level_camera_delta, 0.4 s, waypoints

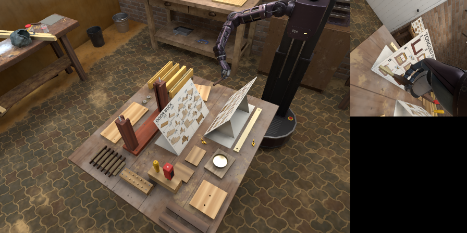R 264 1058 1223, -23 91 -35, 63 -14 -77, 7, tips 6 31 102, 21 48 103, 1 53 105, -8 34 48, -16 30 49. Base. Camera 1232, -6 77 64, 100 8 0

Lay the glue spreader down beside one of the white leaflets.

R500500501500501500493t509529484i496485492m504484492r500499501l501501500 B503513495
